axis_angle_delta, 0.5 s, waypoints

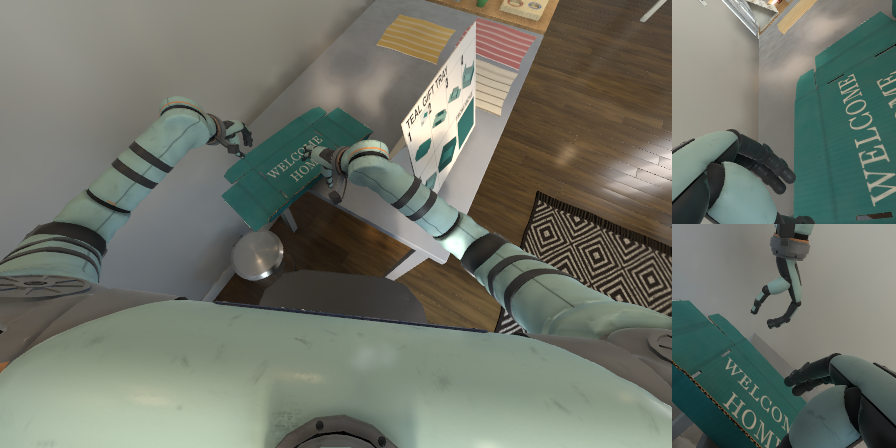R 442 93 909, 17 21 -96, 60 75 27, 81, tips 15 -10 104, 18 90 104, 3 90 105. L 501 308 902, 0 0 -100, -99 12 0, 31, tips 12 -18 104, 18 -61 105, 4 -61 105. Base. Head 6 63. Camera 92 8 1400, 38 4 -92, 10 -100 -1

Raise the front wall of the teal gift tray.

right position: -2.0 2.9 -2.7; rotation: -0.76 0.65 -0.02 1.5; gripper: 5.3; thumb: -0.2 1.7 0.1; index: 0.0 -2.1 0.2; middle: 0.0 -1.8 0.0
left position: 0.0 0.0 0.0; gripper: 3.1; thumb: 0.0 0.0 0.1; index: 0.0 0.0 0.0; middle: 0.0 0.0 0.0
base: 0.0 0.0 0.0
